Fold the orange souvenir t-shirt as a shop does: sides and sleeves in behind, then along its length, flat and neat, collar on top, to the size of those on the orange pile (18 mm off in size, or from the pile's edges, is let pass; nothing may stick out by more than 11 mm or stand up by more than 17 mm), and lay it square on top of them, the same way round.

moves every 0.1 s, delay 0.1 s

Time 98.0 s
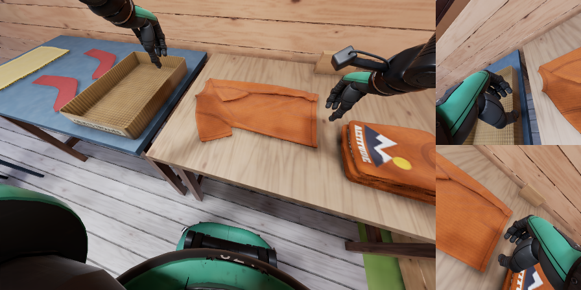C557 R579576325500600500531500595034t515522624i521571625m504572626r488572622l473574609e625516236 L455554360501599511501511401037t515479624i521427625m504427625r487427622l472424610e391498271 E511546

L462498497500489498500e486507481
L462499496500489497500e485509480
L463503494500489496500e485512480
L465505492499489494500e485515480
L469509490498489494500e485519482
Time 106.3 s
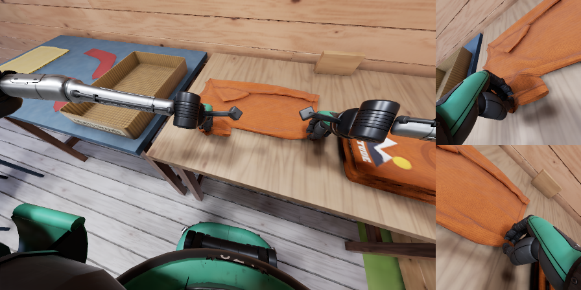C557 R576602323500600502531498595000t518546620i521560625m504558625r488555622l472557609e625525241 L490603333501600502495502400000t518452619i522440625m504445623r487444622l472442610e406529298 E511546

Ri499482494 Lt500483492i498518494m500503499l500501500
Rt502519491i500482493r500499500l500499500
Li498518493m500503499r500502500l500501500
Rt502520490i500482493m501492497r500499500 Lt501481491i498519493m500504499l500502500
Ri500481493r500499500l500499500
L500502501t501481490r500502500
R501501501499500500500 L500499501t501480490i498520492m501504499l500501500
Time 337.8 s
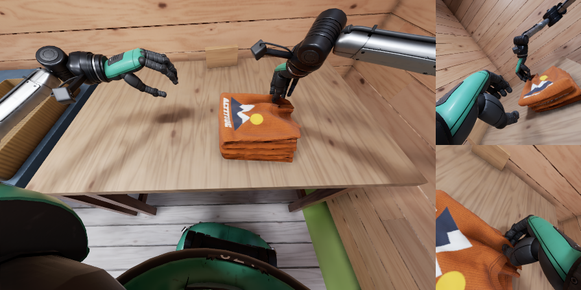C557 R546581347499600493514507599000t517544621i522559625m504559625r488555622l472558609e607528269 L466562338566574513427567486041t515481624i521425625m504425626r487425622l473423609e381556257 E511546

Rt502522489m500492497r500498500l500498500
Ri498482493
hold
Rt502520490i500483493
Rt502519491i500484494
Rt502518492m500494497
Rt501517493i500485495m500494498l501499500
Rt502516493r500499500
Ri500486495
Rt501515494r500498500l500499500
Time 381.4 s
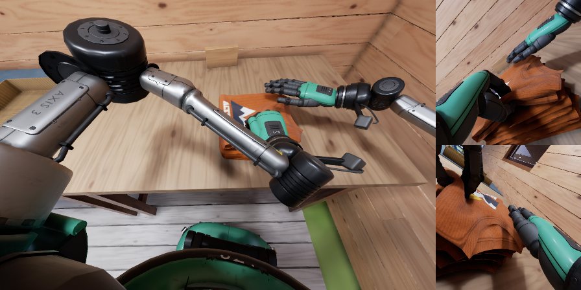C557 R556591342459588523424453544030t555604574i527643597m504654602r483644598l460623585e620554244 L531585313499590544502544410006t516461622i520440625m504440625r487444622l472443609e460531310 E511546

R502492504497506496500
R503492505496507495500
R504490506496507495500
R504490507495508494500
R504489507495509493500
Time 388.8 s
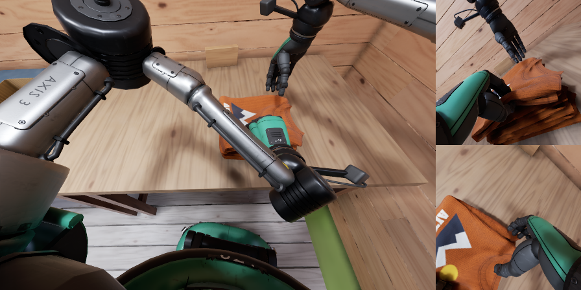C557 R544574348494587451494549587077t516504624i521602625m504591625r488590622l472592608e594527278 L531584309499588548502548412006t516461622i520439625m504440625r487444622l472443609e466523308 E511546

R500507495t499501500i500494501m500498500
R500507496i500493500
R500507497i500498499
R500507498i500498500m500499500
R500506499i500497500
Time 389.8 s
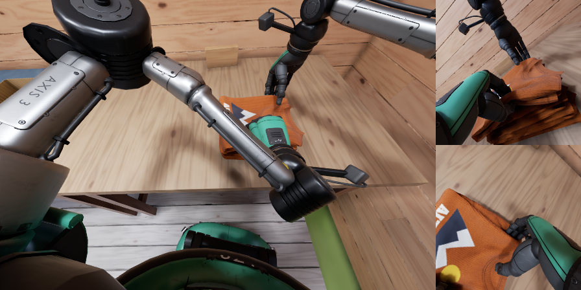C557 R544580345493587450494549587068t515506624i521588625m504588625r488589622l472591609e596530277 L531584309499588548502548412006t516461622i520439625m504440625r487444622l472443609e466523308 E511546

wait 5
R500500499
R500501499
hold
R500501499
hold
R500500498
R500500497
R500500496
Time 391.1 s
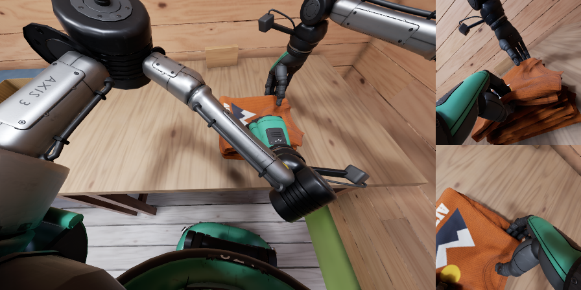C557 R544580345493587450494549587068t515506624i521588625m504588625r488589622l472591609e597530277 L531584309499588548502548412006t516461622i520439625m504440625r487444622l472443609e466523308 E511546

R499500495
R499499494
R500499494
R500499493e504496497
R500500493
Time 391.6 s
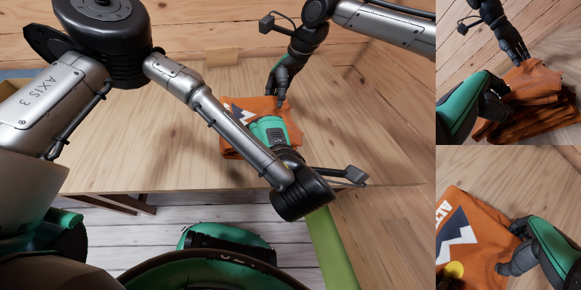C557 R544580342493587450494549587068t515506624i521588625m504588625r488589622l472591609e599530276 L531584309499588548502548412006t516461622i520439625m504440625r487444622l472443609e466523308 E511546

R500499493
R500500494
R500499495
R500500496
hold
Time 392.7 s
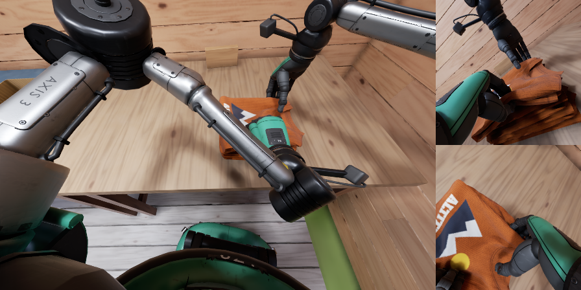C557 R544580338493587450494549587068t515506624i521588625m504588625r488589622l472591609e601529274 L531585309499588548502548412006t516461622i520439625m504440625r487444622l472443609e466523308 E511546

R500500495
R500500495
R500499496
R500500496
hold
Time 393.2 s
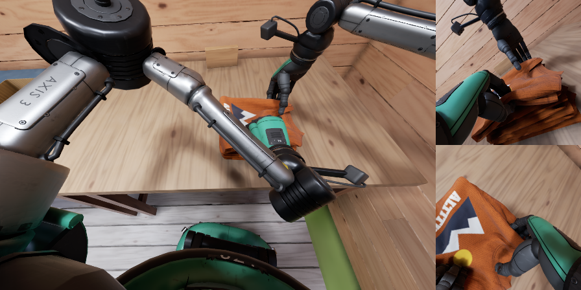C557 R544580336493587450494549587068t515506624i521588625m504588625r488589622l472591609e602529273 L531585309499588548502548412006t516461622i520439625m504440625r487444622l472443609e466523308 E511546

R500500499
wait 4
R500498500
R500497500
R499496500
R499496500
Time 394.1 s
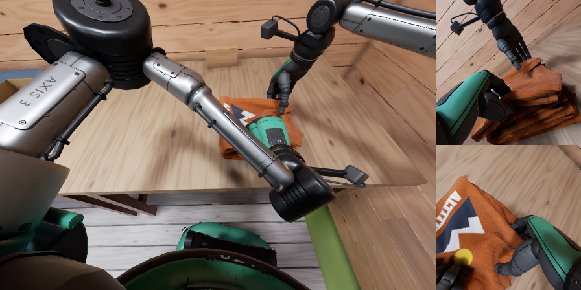C557 R544580336493587450494549587068t515506624i521588625m504588625r488589622l472591609e602529273 L531585309499588548502548412006t516461622i520439625m504440625r487444622l472443609e466523308 E511546

R500494500
R501493501
R500493504
R500493508
R500492514
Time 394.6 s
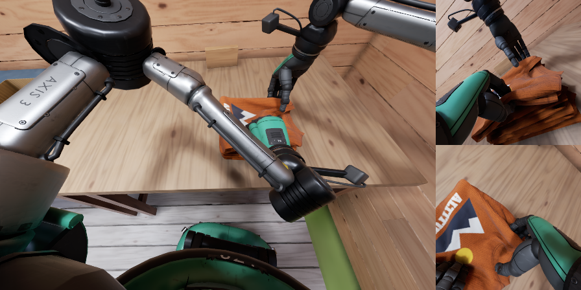C557 R544577337493586450494550587068t515506624i521588625m504588625r488589622l472591609e601528274 L531585309499588548502548412006t516461622i520439625m504440625r487444622l472443609e466523308 E511546

R500492519
R500492522
R501493521501500499500
R502494520502500499500
R503495518503500498500
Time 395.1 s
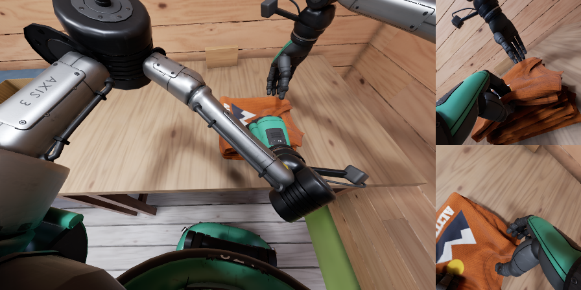C557 R544573347494587451494549587068t515506624i521588625m504588625r488589622l472591609e594527278 L531585309499588548502548412006t516461622i520439625m504440625r487444622l472443609e466523308 E511546

R503495517
R503496516503500498500e490494505
R503497513
R503498510502500499500
hold
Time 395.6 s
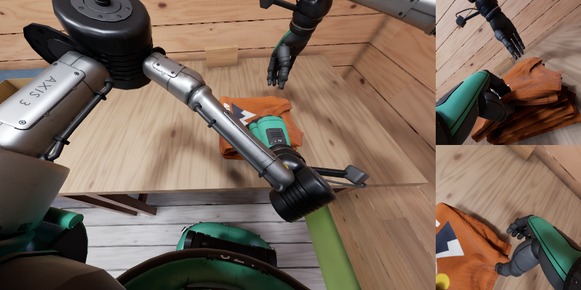C557 R546571355496589454496546589068t515506624i521588625m504588625r488589622l472591609e589525281 L531584309499588548502548412006t516461622i520439625m504440625r487444622l472443609e466523308 E511546

R500499502
hold
hold
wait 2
R499501499499500500500t500501500i500498500m500499500r500499500l500499500
R497503499498500500500t501505500r500496500l501496500
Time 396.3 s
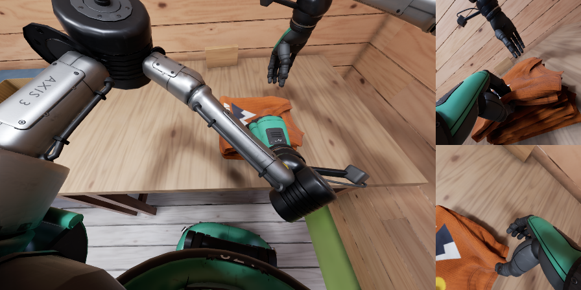C557 R546571356496589454496545589068t515506624i521588625m504588625r488589622l472591609e588525281 L531584309499588548502548412006t516461622i520439625m504440625r487444622l472443609e466523308 E511546

R495505499497500500500t500502500m500498500r500498500l500498500
R494506499496500500500t500502500m500499500r500495500l500495500
R493506497495500500500t500506500i500496500m500497500r500496500
R493506495495500500500t500505500i500495500m500495500r500495500l500495500
R493507493494499500500t500505500m500495500r500495500l500496500
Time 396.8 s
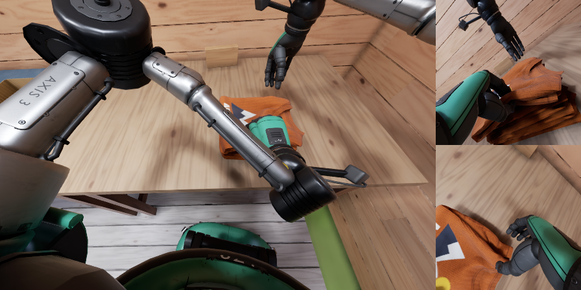C557 R543574355496586449496551586059t515511624i521585625m504586625r488583622l472584609e584526283 L531584309499588548502548412006t516461622i520439625m504440625r487444622l472443609e466523308 E511546

R493507493494499500500t500504500i500495500m500493500r500495500l500495500
R494507492494500500500t500504500i500495500r500495500l500495500
R495506491494500499500t500504500i500495500m500495500r500495500l500495500
R496506490495500500500t500504500i500495500m500495500r500495500
R497505489497500500500t500504500i500495500m500495500l500497500
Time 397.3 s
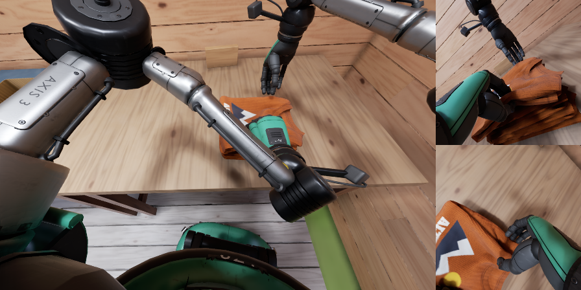C557 R540577350497580440495560580045t515517624i521577625m504577625r488575622l472577609e582528284 L531584309499588548502548412006t516461622i520439625m504440625r487444622l472443609e466523308 E511546

R498504488t500504500i500495500m500496500
R499503487t500502500i500498500m500499500r500499500
R499502489t500507499i500496499m500498499
R499501491t500501500i500499500m500499500
Rt500505500i500497500m500498500r500494500l500494500
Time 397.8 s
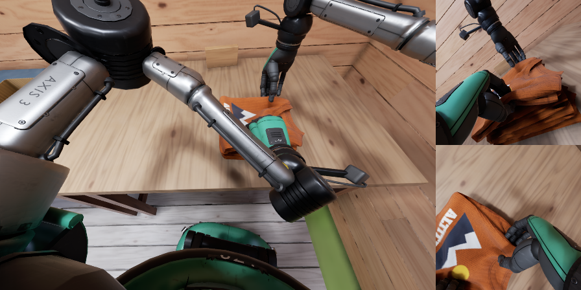C557 R539579345497579439495561579033t515523624i521571625m504572625r488572622l472574609e587529282 L531584309499588548502548412006t516461622i520439625m504440625r487444622l472443609e466523308 E511546

Rt500498500i500501500m500500501r499500500l500499500
R500500499l500501500
Rt500503500i500495500m500495500r500496500l500496500
Rt500504500i500496500r500495500
Rm500494499
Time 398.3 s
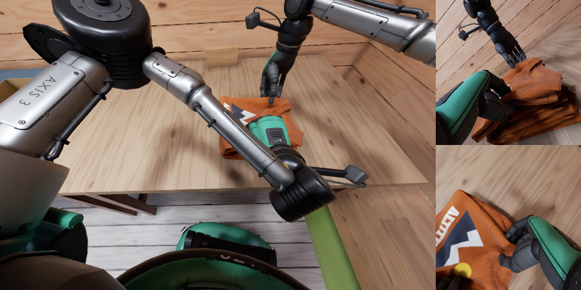C557 R539579344497579439495561579030t515524624i521569625m504569626r487569622l472571609e587529282 L531584309499588548502548412006t516461622i520439625m504440625r487444622l472443609e466523308 E511546

Rt500504500i500495500m500495500r500495500l501495500
Rm500495500r500495500l501495500
Rt500503500m500496500r500495500l500495500
Rt500503500i500495500m500495500r500495500l500495500
Rt500503500i500495500m500495500r500495500l500495500
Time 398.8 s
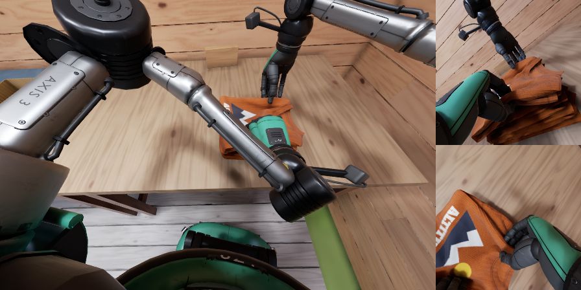C557 R539579344497579439495561579018t515530624i521563625m504562625r487561622l472562609e587529282 L531584309499588548502548412006t516461622i520439625m504440625r487444622l472443609e466523308 E511546

Rt500504500i500495500m500495500r500495500l500495500
Rt500504500i500495500m500495500r500495500l500495500
Rt500504500i500495500m500495500r500495500l500495500
Rt500504500i500495500m500495500r500494500l500495500
Rt499504500i500494500m500495500r500494500l500495500
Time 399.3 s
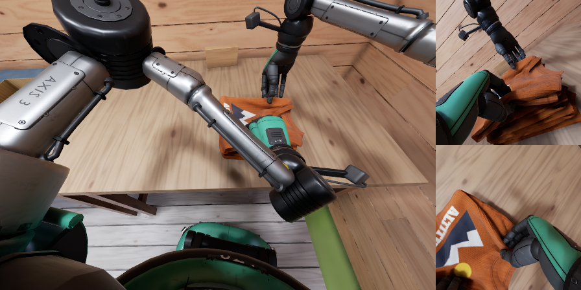C557 R539579344497579439495561579005t516535624i521555626m504554625r487554622l472555609e587529282 L531584309499588548502548412006t516461622i520439625m504440625r487444622l472443609e466523308 E511546

Rt500505500i500494499m500495500r500494500l500495500
Rt500506500i500493499m500494500
Ri500494498
Rt500509498i500493498m500497498
Rt501516495i499490497m500495497
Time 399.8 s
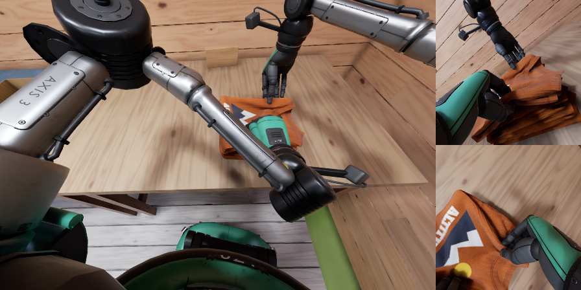C557 R539579344497579439495561579001t515534626i521551626m504550627r487547622l472549609e587529282 L531584309499588548502548412006t516461622i520439625m504440625r487444622l472443609e466523308 E511546

Rt502520493i499490496m501493496
hold
hold
hold
R500500501t501519494
R500500502499500500500
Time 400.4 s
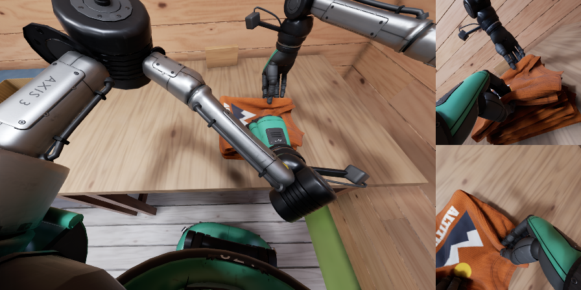C557 R539579344497579439495561579001t515535626i522551626m504550627r487548622l472549609e587529282 L531584309499588548502548412006t516461622i520439625m504440625r487444622l472443609e466523308 E511546

R500500503
R499500503
R499500503
R500500504499500500500
R500500504
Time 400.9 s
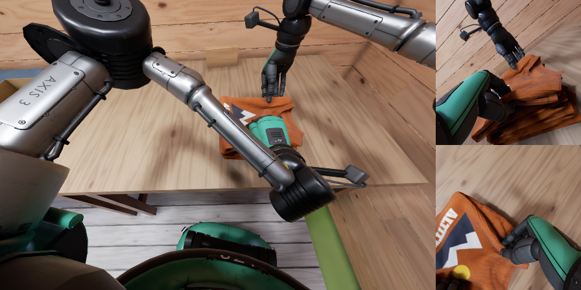C557 R539580346497578438495562578001t515535626i522551626m504550627r487548622l472549609e585530283 L531584309499588548502548412006t516461622i520439625m504440625r487444622l472443609e466523308 E511546

R500500505
R500500505499500500500
R500500505 L500499501
R499500505
R500500505499500500500 L500500502
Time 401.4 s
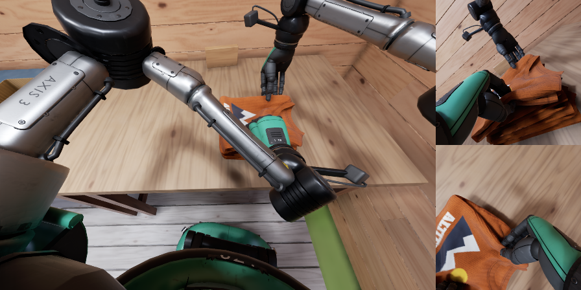C557 R539580348497577436495564577001t515535626i522551626m504550627r487548622l472549609e581530285 L531584310499588548502548412006t516461622i520439625m504440625r487444622l472443609e466523308 E511546

R500500505 L500500503
R500500505 L500500503
R500500505499500500500 L500500503
R499500505 L500500503
R500500504 L500500503
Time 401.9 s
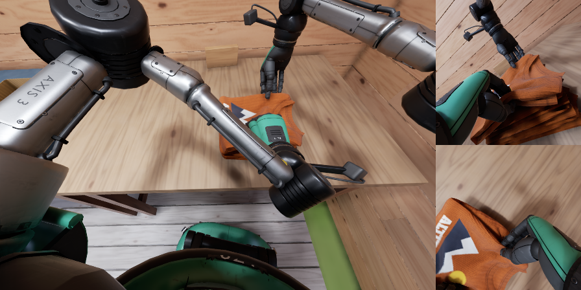C557 R539580351497576435495565576001t515535626i522551626m504550627r487548622l472549609e576530286 L531584311499588548502548412006t516461622i520439625m504440625r488444622l472443609e465523308 E511546

R500500503 L500500503
R500500503 L500500502
L500500502
hold
R500499500 L499499500501500500500
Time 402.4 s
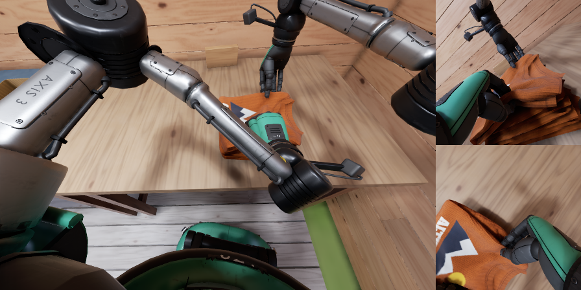C557 R539580352497576435495565576001t515535626i522551626m504550627r487548622l472549609e574530287 L531585312499588548502548412006t516461622i520439625m504440625r488444622l472443609e465523308 E511546

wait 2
L500500500
hold
Lt501490497i500509497
R500500500 Lt500492498i500508498
R500500500499500500500 L500499500m500503499r500501500
L500498500t500495498i500506498m500502499r500499500l500499500
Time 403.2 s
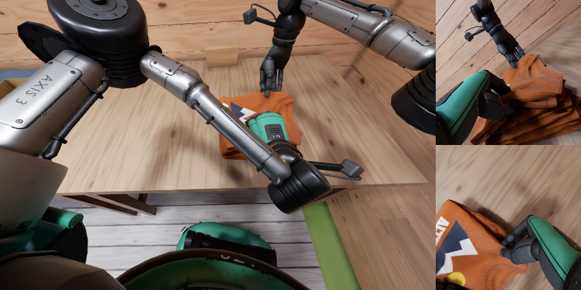C557 R539580352497576435495565576001t515535626i522551626m504550627r487548622l472549609e574530287 L531584312499587549502549413006t516461623i521440626m504440625r488444622l472443609e465523308 E511546

L500497500t499500500i500503499m500501500r500497500l500496500
Lt499510501i500495499m500494500r500489500l499490500
L500498500t499506501i500498500m500498500r500495500l500494500
L500498499499500500500t499511501i500493500m500493500r500492500l500492500
L500497498498500500500t500504500i500498500m500499500r500498500l501498500
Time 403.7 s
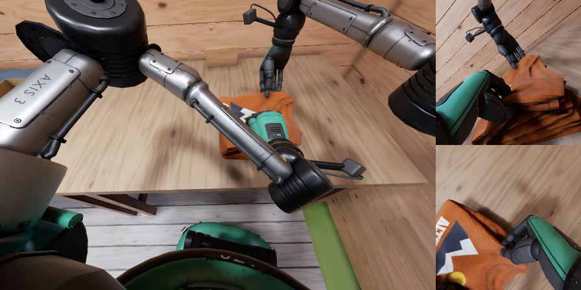C557 R539580352497575434495566575001t515535626i522551626m504550627r487548622l472549609e573530287 L531583312499587548502548413018t515470624i521436625m504436625r487436622l472434609e465522308 E511546

L500497496497500500500t500507500i500493500m500494500r500493500l500493500
L500498495t500501500i500499500m500499500r500499500l500498500
L500498494498500500500t500506500i500494500m500494500r500494500l500493500
L500498494497500500500t500501500i500499500m500498500r500498500l500498500
L500497493496500500500t500507500i500493500m500493500r500493500l500493500e500495499
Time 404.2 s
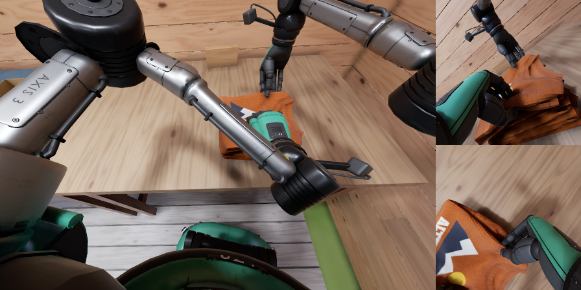C557 R539580352497575434495566575001t515535626i522551626m504550627r487548622l472549609e573530287 L531582310499590545502545410032t515477624i521430625m504430625r487429622l473427610e464523308 E511546

L500496492496500500500t500501500i500499500m500499500r500499500l500499500e500491499
L501494491496500500500t500506500i500494500m500494500r500494500l500494500e502489498
L500494491495500500500t500501500i500499500m500499500r500499500l500499500e499490499
L500493493495500500500t500507500i500493500m500493500r500493500l500494500e498490499
L500493495495500500500l500495500e495489500
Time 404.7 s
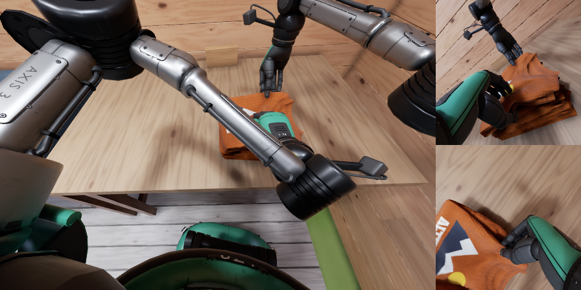C557 R539580352497575434495566575001t515535626i522551626m504550627r487548622l472549609e573530287 L531580306499593537502537407042t514481624i521425625m504425625r487424622l473422610e464518308 E511546

L500492498494501500500m500495500r500495500e493488499
L500491500492502500500e489487499
L500489501492502500500e487490500
L500488501491502500500e485493501
L500486501492503500500
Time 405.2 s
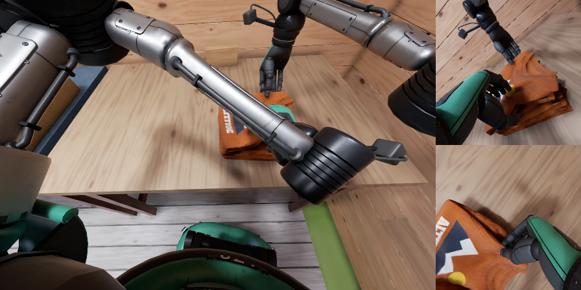C557 R539580352497575434495566575001t515535626i522551626m504550627r487548622l472549609e573530287 L531576305500597525499525403051t514486624i521420625m504420625r487419622l473417610e459513307 E511546

L500486501492503500500
L499490500494502500500
hold
hold
hold
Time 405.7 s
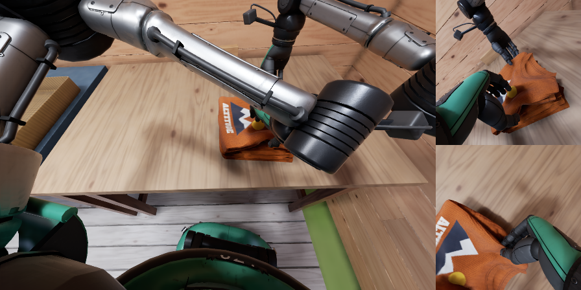C557 R539580352497575434495566575001t515535626i522551626m504550627r487548622l472549609e573530287 L531572305500599517497517402051t514486624i521420625m504420625r487419622l473417610e454512308 E511546

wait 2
R500500501501500499500
R500500502
R500500503502500500500
R500501504
R500501504502500500500
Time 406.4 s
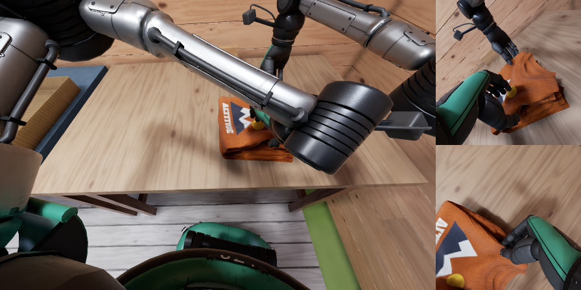C557 R539581353497576436495564577001t515535626i522551626m504550627r487548622l472549609e573530287 L531572305500598517497517402051t514486624i521420625m504420625r487419622l473417610e454512308 E511546

R499501504
R500500503502500500500
R500501503
R500501503502500500500
R499501503
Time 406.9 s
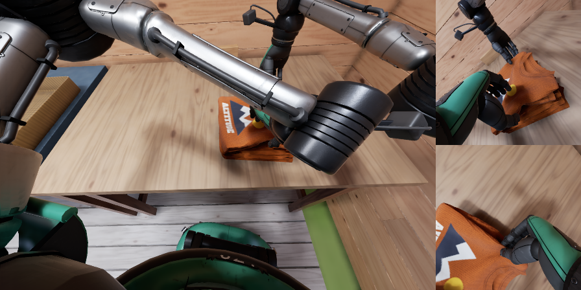C557 R539581355497578438495562578001t515535626i522551626m504550627r487548622l472549609e572530288 L531572305500598517497517402051t514486624i521420625m504420625r487419622l473417610e454512308 E511546

R500500502
hold
hold
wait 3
L499499501500502500500
L498498503500504500500m500501500l500501500
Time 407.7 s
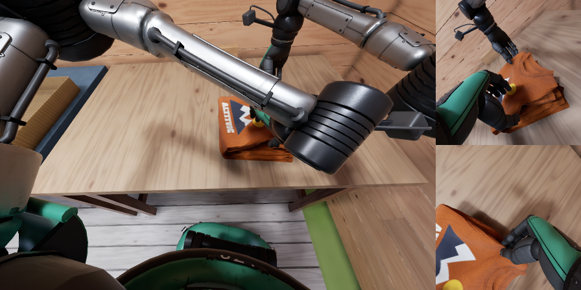C557 R539581356497579438495562579001t515535626i522551626m504550627r487548622l472549609e572530288 L531572305501599517496517402051t514486624i521420625m504420625r487419622l473417610e454512308 E511546

L496497505500505500500
L495497505499506500500t501499500i500501500r500501500
L495497506499508500500
L495497507499509500500i500501500r500502500
L494497507499509501500t500499500m500501500r500501500l500501500
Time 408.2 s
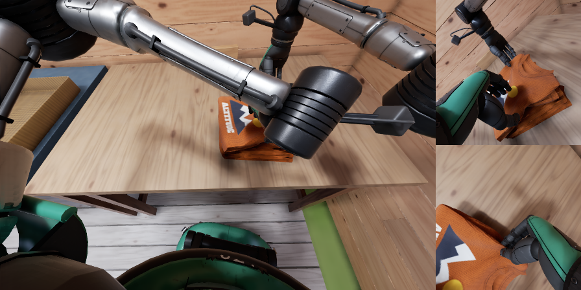C557 R539581356497579438495562579001t515535626i522551626m504550627r487548622l472549609e572530288 L529571308503599516484516403050t515485624i521421625m504421625r487420622l473418610e446512308 E511546

L494497508499509501500m500501500r500501500
L493496509499510500500t500495500i500503500r500501500
L492497509499511500500t500498500i500502500m500502500r500502500
L491497510499512500500t500495500i500503500l500501500
L491497510499513501500t500501500i500501500m500502500l500500499e472500494
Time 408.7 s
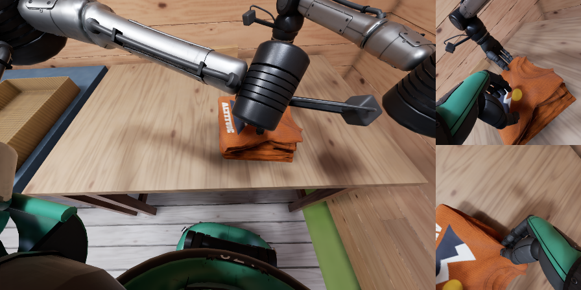C557 R539581356497579438495562579001t515535626i522551626m504550627r487548622l472549609e572530288 L526569312504599513467514407044t515482624i521423625m504423625r487422622l473419610e433513307 E511546

L491497510499514501500t500501500r500501500l500502500
L491497511499514500500t500501500r500502500l499501500
L490498511498514500500t500495500i500503500m500501500l499502500
L489499512498514500500t500498500i500502500m500502500r500502500
L489499512499515500500t500497500i500502500l500502500
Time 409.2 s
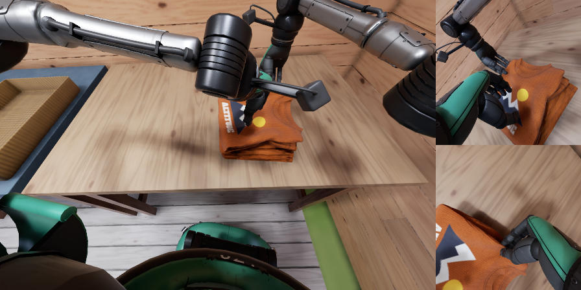C557 R539581356497579438495562579001t515535626i522551626m504550627r487548622l472549609e572530288 L521568317506599509445511417040t515480624i521426625m504424625r487424622l472422609e419515303 E511546

L489499512500515499500t500493499i500504500m500503500r500502500l500502500
L489500511501515499500t500499500i500501500m500501500
L488501511501515499500t500495499i500503499m500502499r500502500l500502500
L488502511501515499500t500503501i500499500m500501500e479506488
Re500496500 L488502512501515499500t500501500i500501500m500502500r500502500l500502500e481504488
